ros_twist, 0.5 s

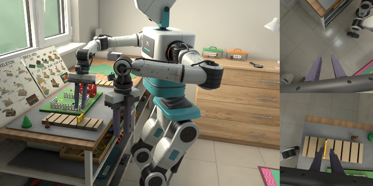R 511 72 111, 11 22 -97, 89 -47 0, 24. L 379 462 160, 0 -1 -100, -88 -47 0, 34. Base. Camera 575 1325 641, -27 -90 -34, -96 27 5

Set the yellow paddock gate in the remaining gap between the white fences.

right_twist: {linear: {x: -0.001, y: -0.001, z: 0.000}, angular: {x: 0.00, y: 0.00, z: 0.00}}
right_gripper: {position: 0.024}
left_twist: {linear: {x: 0.002, y: -0.002, z: 0.000}, angular: {x: 0.00, y: 0.00, z: 0.00}}
left_gripper: {position: 0.034}
cmd_vel: {linear: {x: 0.000, y: 0.000}, angular: {z: 0.035}}
